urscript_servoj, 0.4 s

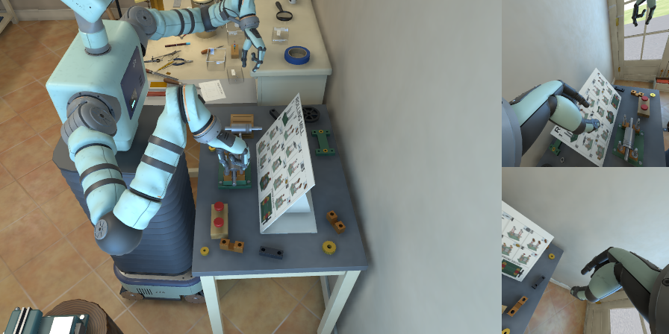R joints 47 74 -5 129 125 -139 113, 399 -327 445, -1 2 -100, 98 -18 -1, 17, tips 13 19 104, 13 60 106, 5 37 62. L joints 50 56 -16 117 121 -98 64, 412 116 417, -26 -36 -90, -81 58 1, 16, tips 13 -19 104, 13 -60 105, 6 -36 62. Torso joints 339. Base. Camera 466 -916 1113, -3 66 -75, 100 5 0
servoj([0.8127, 1.2897, -0.0794, 2.2516, 2.1887, -2.4323, 1.9646]) # right
rq_move(201) # right
set_thumb([0.013, 0.019, 0.104]) # right
set_index([0.013, 0.060, 0.106]) # right
set_middle([0.005, 0.037, 0.062]) # right
servoj([0.8673, 0.9692, -0.2872, 2.0471, 2.1100, -1.7042, 1.1097]) # left
rq_move(204) # left
set_thumb([0.013, -0.019, 0.104]) # left
set_index([0.013, -0.060, 0.105]) # left
set_middle([0.006, -0.036, 0.062]) # left
set_torso([0.339])
set_base([0.000, 0.000, 0.0000])

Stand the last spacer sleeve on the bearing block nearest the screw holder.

servoj([0.7855, 1.2827, -0.0501, 2.2444, 2.1813, -2.4328, 1.9427]) # right
rq_move(203) # right
set_index([0.013, 0.059, 0.106]) # right
servoj([0.8819, 0.9606, -0.3024, 2.0460, 2.1003, -1.7055, 1.1231]) # left
set_thumb([0.012, -0.019, 0.104]) # left
set_index([0.013, -0.060, 0.106]) # left
set_middle([0.006, -0.037, 0.062]) # left
set_base([0.000, 0.003, 0.0005])
